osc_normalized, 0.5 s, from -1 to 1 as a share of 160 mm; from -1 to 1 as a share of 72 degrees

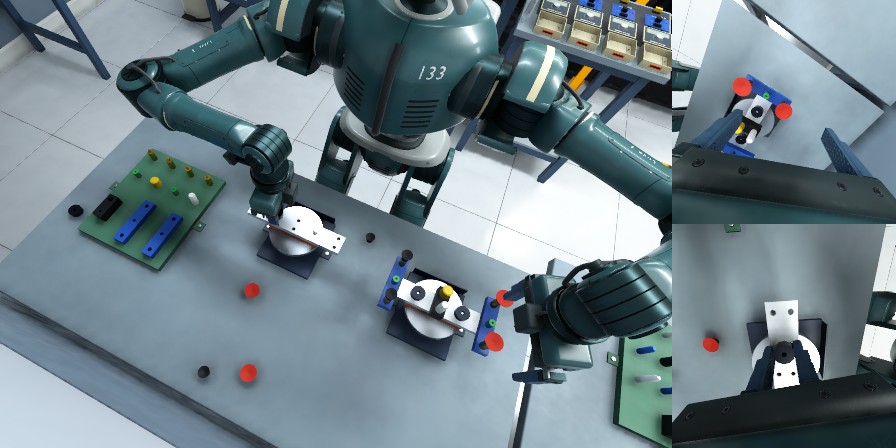R 341 -128 101, 0 -2 -100, -98 -17 0, 26. L 408 345 216, -1 1 -100, 94 33 -1, 110. Base. Camera 629 108 757, -44 -15 -89, -43 90 6

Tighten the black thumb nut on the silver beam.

[0.001, -0.001, -0.007, -0.002, 0.012, 0.340, 0.31, 0.000, 0.000, 0.000, 0.000, 0.000, 0.000, -1.00, 0.000, 0.000, 0.000]
